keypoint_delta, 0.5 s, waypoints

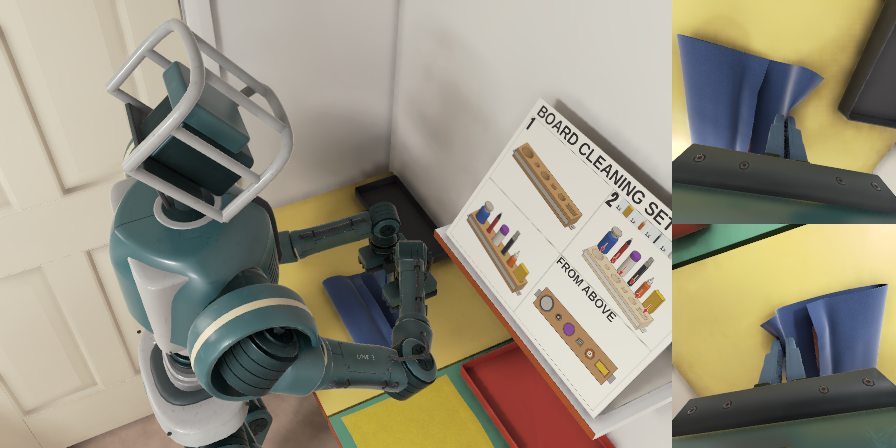R 155 1258 931, 5 100 1, -91 5 -41, 7. L 105 1260 1040, 4 100 2, 91 -5 41, 3. Base. Camera 2078, -1 72 70, 100 1 0

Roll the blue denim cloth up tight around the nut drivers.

R445474477501499499509499503 L448474477508499503500500499 B500500500
